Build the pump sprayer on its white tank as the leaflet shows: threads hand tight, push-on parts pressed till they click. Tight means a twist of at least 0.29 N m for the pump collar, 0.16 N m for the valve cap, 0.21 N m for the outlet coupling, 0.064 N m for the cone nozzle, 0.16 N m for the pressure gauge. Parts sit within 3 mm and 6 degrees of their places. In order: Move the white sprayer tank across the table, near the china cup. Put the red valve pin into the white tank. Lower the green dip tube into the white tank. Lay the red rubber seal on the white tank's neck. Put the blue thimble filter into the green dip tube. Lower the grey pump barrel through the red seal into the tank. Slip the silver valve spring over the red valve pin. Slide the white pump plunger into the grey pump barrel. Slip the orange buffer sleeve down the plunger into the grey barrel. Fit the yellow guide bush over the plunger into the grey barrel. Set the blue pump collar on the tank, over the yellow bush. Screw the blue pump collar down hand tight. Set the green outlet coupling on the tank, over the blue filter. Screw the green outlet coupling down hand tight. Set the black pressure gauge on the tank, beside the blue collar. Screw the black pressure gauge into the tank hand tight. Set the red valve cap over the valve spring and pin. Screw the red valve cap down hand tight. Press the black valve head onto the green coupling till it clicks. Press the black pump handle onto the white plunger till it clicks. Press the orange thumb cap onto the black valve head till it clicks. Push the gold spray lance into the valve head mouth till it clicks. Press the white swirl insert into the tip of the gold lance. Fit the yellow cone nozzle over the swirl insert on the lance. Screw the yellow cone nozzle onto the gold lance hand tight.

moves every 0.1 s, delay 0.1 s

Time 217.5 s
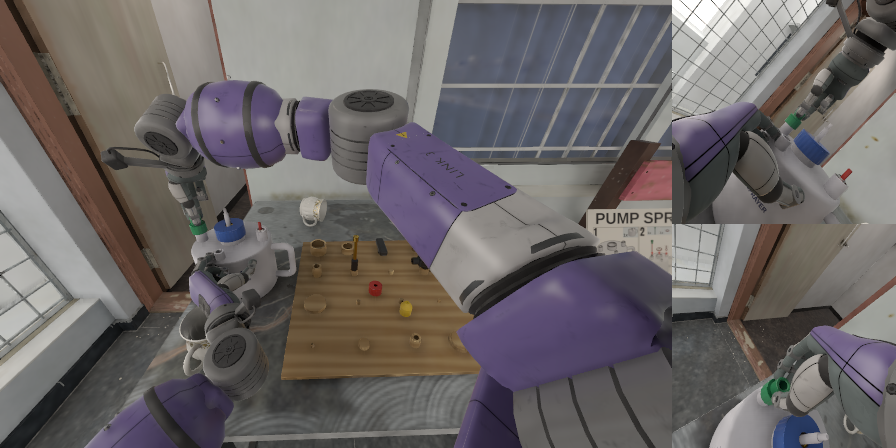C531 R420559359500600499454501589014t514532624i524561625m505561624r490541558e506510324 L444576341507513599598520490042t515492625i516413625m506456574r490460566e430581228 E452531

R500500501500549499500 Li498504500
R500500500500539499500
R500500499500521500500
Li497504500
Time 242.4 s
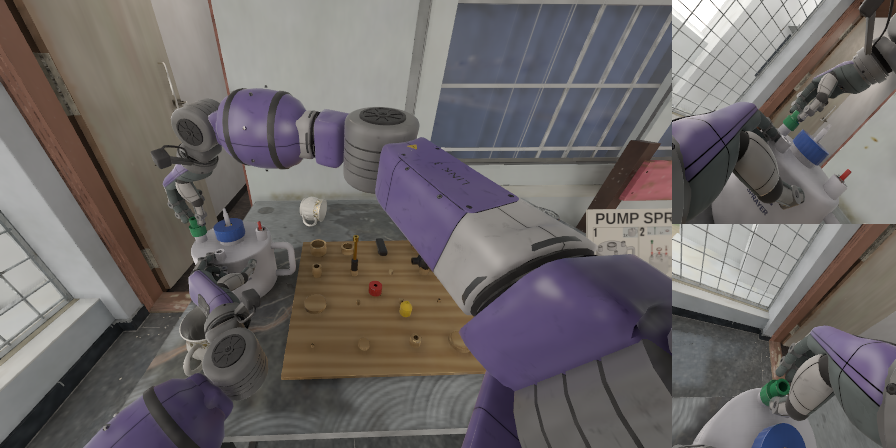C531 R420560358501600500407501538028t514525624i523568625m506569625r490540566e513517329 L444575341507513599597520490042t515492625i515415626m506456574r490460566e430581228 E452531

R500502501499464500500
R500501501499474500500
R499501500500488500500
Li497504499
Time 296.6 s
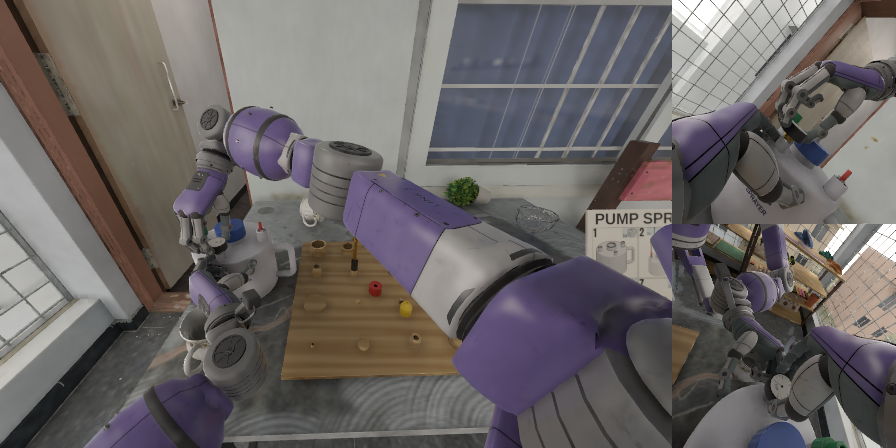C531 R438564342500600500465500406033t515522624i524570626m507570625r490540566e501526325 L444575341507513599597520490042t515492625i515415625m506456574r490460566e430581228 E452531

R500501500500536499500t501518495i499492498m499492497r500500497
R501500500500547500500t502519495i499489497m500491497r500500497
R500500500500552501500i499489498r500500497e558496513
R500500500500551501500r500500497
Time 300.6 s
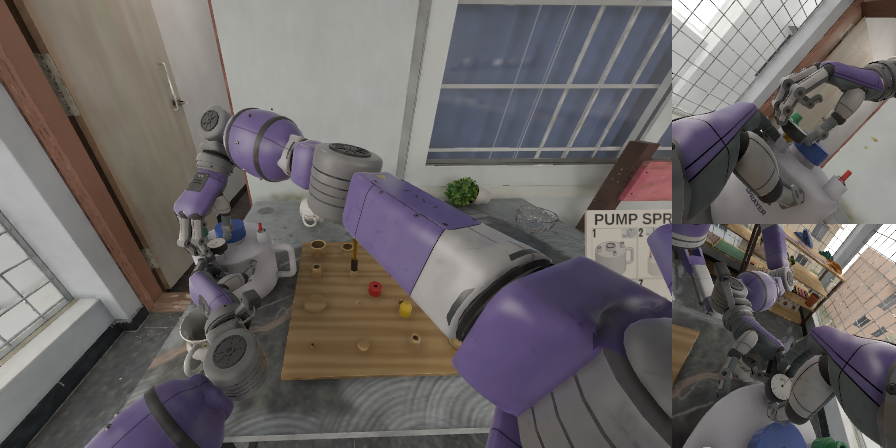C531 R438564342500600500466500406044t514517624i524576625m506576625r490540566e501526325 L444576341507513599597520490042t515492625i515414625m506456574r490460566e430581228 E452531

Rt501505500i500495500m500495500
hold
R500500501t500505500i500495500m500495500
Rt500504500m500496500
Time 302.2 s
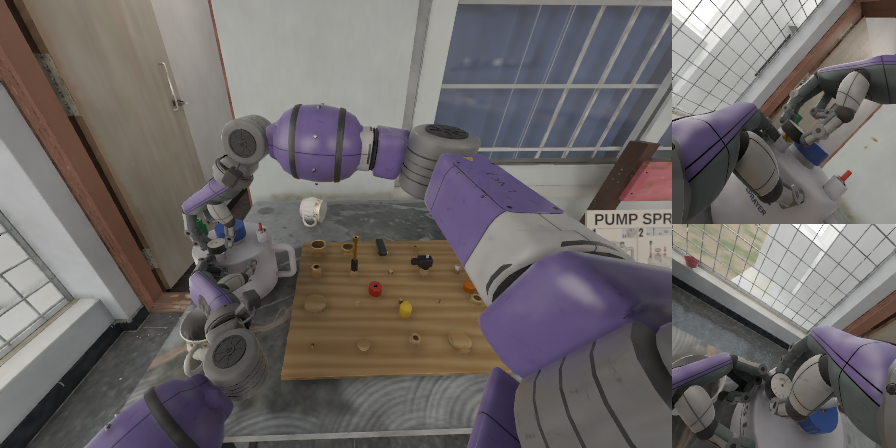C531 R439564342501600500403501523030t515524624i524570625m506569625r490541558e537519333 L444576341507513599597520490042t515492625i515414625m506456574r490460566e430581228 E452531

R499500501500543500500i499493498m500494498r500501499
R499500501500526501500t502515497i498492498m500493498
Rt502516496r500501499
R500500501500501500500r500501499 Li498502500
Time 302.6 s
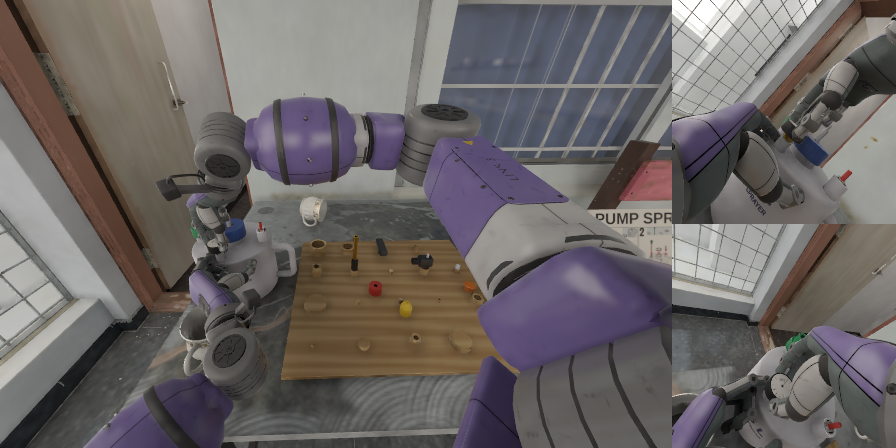C531 R439564342500600500424500566030t515523624i524569625m506569625r490542556e533515332 L445575341507513599597520490042t515492625i515415625m506456574r490460566e430581228 E452531

hold
Rt502512498i499495499m500495499
Rt500503500i500498500m500499500
R500500501500501500500t500499500i500501500m500501500 Li498503501
R500500500500500500500t500499500i500501500m500501500r500499501
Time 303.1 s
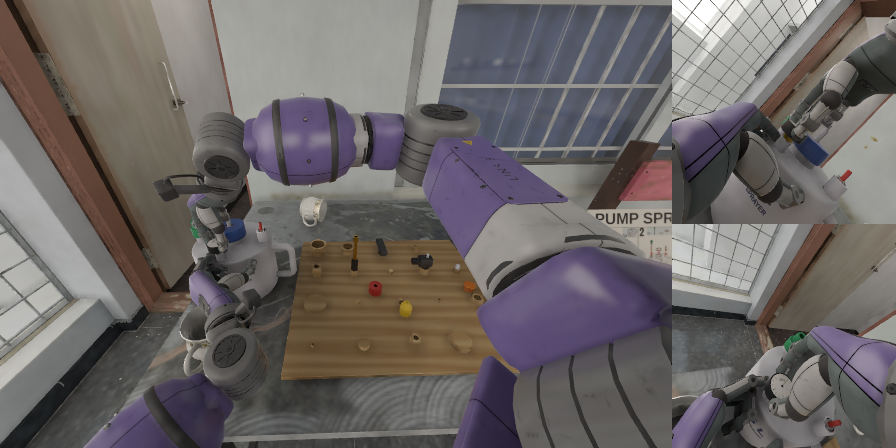C531 R439564342500600500425500566031t515523624i524570625m506569625r490543555e533515332 L445575341507513599597520490042t515492625i515414625m506456574r490460566e430581228 E452531

Rt500498500i500502500m500502500
Rt500498500i500502500m500503500 Li498502500
R499501501500496500500t500496500i500505500m500505500r500500502
R499501501500479500500i500504500r500499505
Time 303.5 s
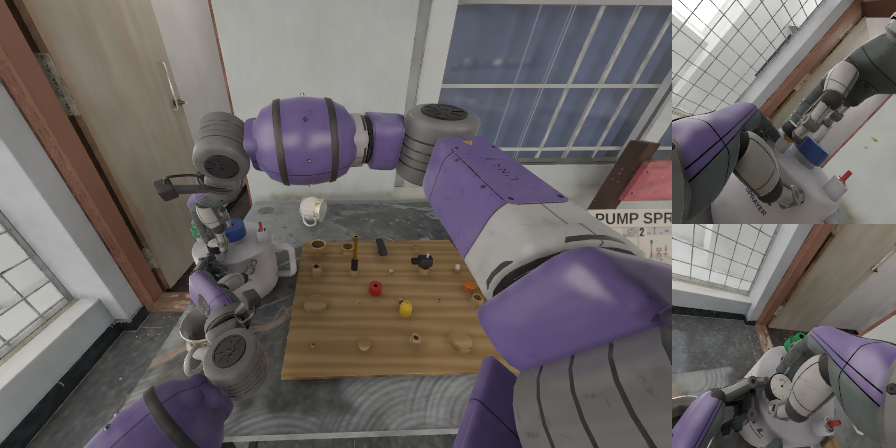C531 R439564342500600500425500566036t515521624i524572625m506572625r490542556e533515332 L444575341507513599597520490042t515492625i515415626m506456574r490460566e430581228 E452531

R500501500499462499500m500503500r500499505 Li498501499
R501500501499456500500i500501500r500499506e508510502
R500500501500454501500r500499505
R499500501500453501500
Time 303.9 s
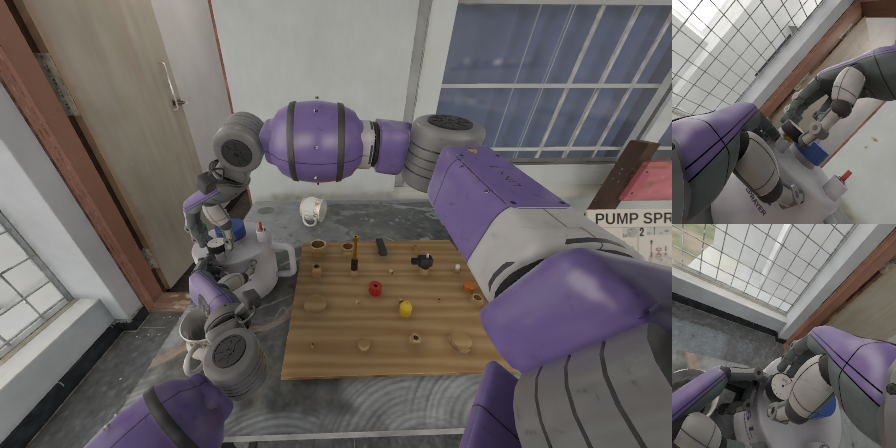C531 R439564342501600499403501525043t515518624i524576625m506576625r490541562e536519333 L444575341507513599597520490042t515492625i515415625m506456574r490460566e430581228 E452531

R499501501500452500500
R500501501500450500500
R500501500500448500500
R499501500499449500500
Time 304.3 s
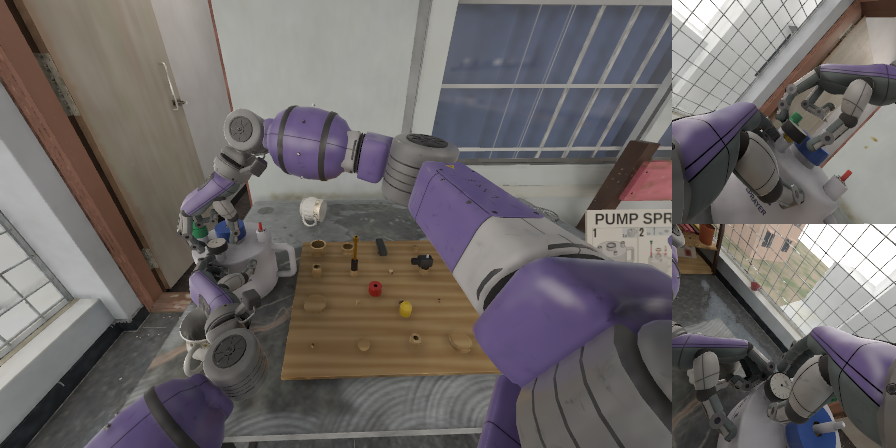C531 R439564342500600500417500445044t515517624i524576625m506576625r490540566e522526332 L445576341507513599597520490042t515492625i515414625m506456574r490460566e430581228 E452531

R499500500500453499500
R499500499501463499500
R500500499501480499500
hold
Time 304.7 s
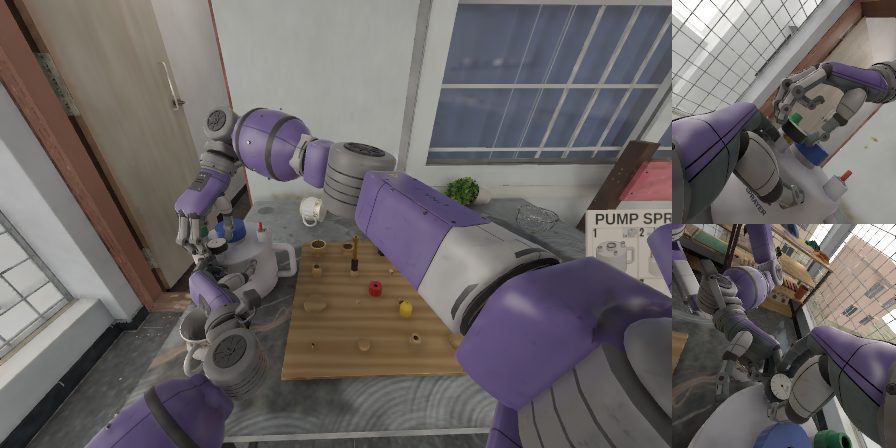C531 R438564342499600499461499408044t515517624i524576625m506576625r490540566e504526326 L445576341507513599597520490042t515492625i515415625m506456574r490460566e430581228 E452531

hold
hold
Rt500505500i500496500m500495500
R499500501500501500500i500495500
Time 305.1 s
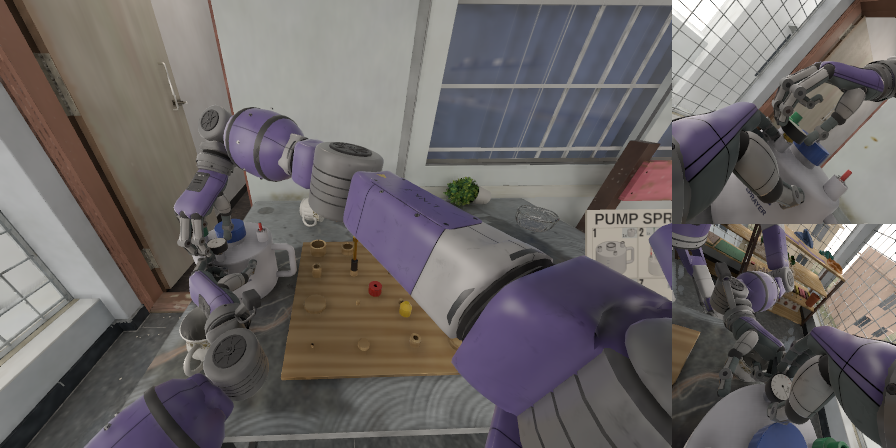C531 R439564342500600500466500406044t515517624i524576625m506576625r490540566e501526325 L445576341507513599597520490042t515492625i515414625m506456574r490460566e430581228 E452531

R500500501500500500500t500505500i500495500m500495500
Rt500501500i500498500m500499500
Rt501505499i500498500m500498499
R499501500500503500500t501513497i499495499m500495498r500501498
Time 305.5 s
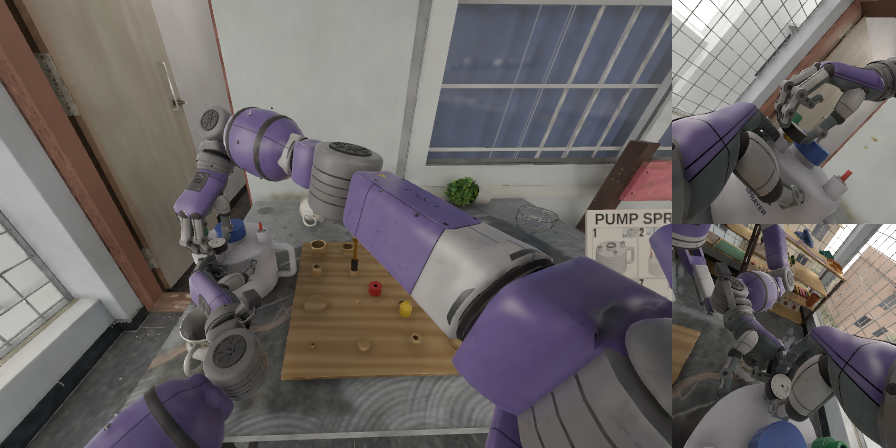C531 R439564342500600500466500406035t515522625i524571625m506571625r490540566e501526325 L445576341507513599597520490042t515492625i515414625m506456574r490460566e430581228 E452531

R499501501500519500500t502519495i499491498m500491497r500500497e527500513
R500500501500536500500t502519495r500500497 Li498502500
R501500500500547500500i499490498m500491498r500500497
R501500500500552501500r500500497e559498513
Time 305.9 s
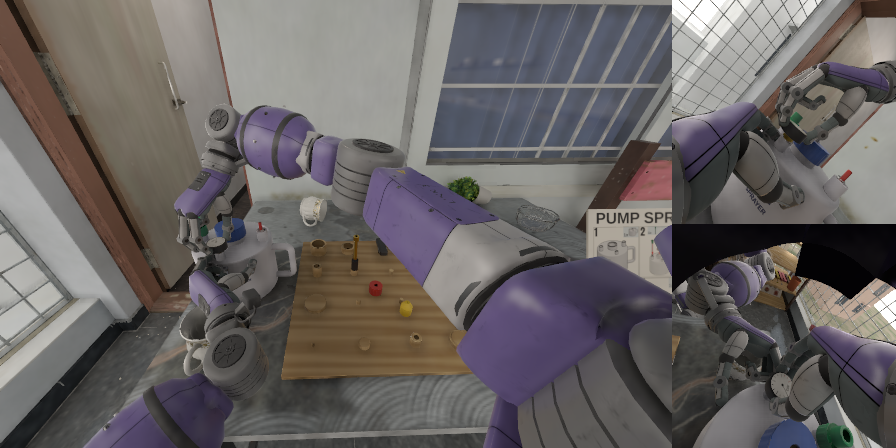C531 R438564342501600500441501419030t514525624i524570625m506570624r490540563e513526330 L445575341507513599597520490042t515492625i515414625m506456574r490460566e430581228 E452531

R501500500500552501500r500500497
R501500501500549501500t503518495r500500497e537487503
R500500501500547501500
R500500500500547501500t503517496i498491498r500501498
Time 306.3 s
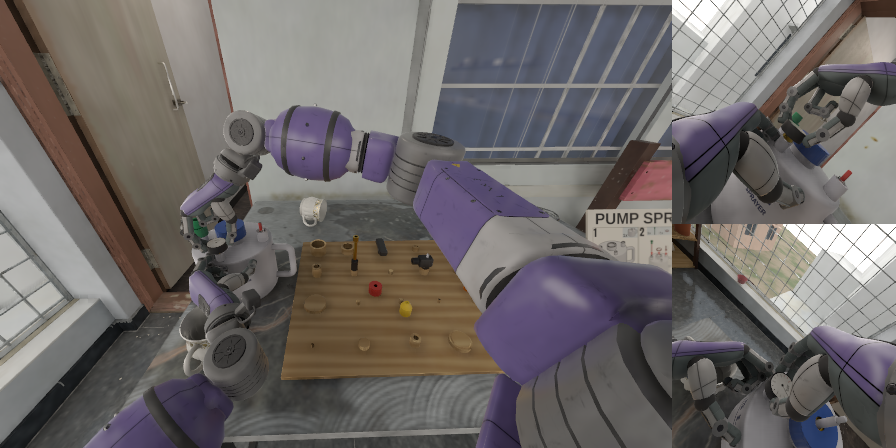C531 R439564342501600500402501481030t514524624i524570625m507569625r490540559e533523333 L445575341507513599597520490042t515492625i515414625m506456574r490460566e430581228 E452531

R500500500500545501500
R500500500500545500500t502516496i498492498m499492498r500501498e493484497
R499500501500540500500i499492498r500501499 Li497503500
R499500501501524500500t502515497m500493498
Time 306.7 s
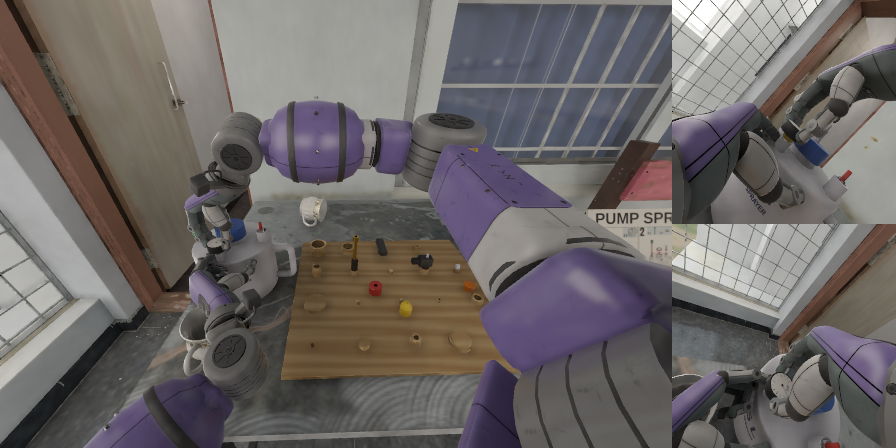C531 R439564342500600499413501549030t514524624i524570625m506569625r490542557e536517332 L445575341507513599597520490042t515492625i515414625m506456574r490460566e430581228 E452531

R500499501501508500500r499501499
Ri499493499m500494498
Rt503514497
Rt502513497i499494498m500495498
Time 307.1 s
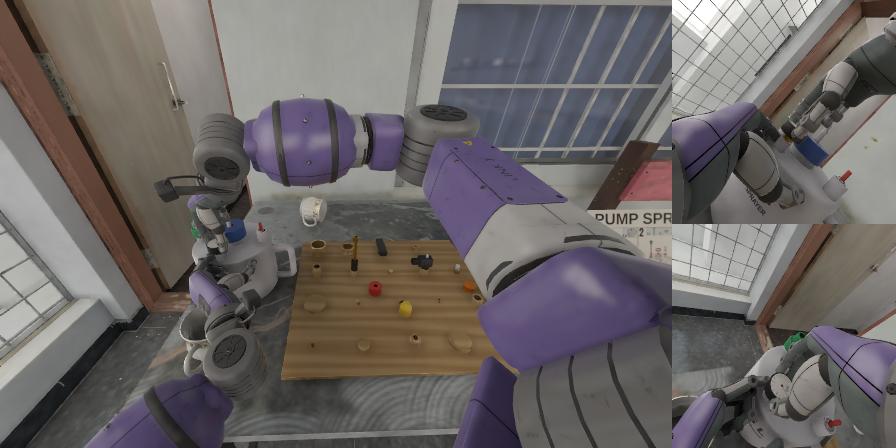C531 R439564342500600500425500566030t514524624i524570625m506569625r489543556e533515332 L445575341507513599597520490042t515492625i515415626m506456574r490460566e430581228 E452531

R499500501t502511497i499495498
Rt502510498i499495499m500496499
Rt502512498i499495499
Rt502518496i499492499m499493498
Ri499492498 Li498502500
Rt502517496
Rt502514497i499493498m500494498
Rt501507499i499497499m500497499
Rt500499500i500501500m500501500
Ri500501500
R500500501t500499500i500502500m500502500
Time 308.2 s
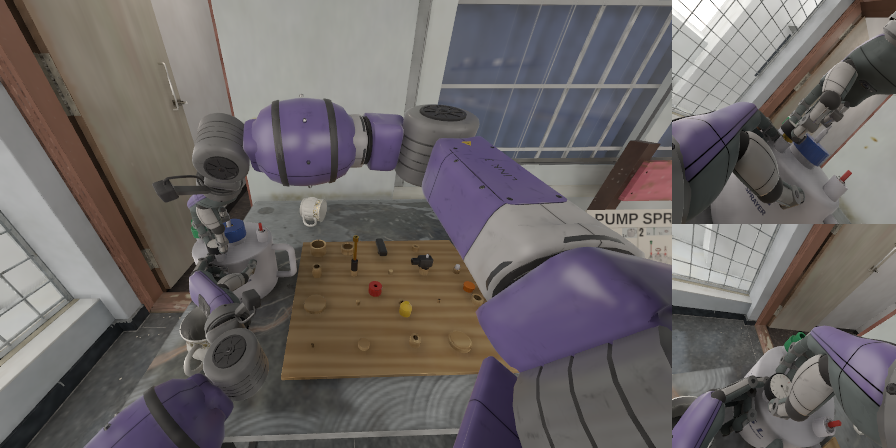C531 R439564342500600500425500566034t515521625i524571625m506570625r489543555e533515332 L445575341507513599597520490042t515492625i515414626m506456574r490460566e430581228 E452531

Rt500499500i500503500m500503500
R500500501500499500500t500497500i500504500m500504500
R500501500499486500500t500495500i500505500m500505500r500498505
R500501500499467499500t500496500r501499505 Li499503499
R500501501500456500500t500498500r501499505
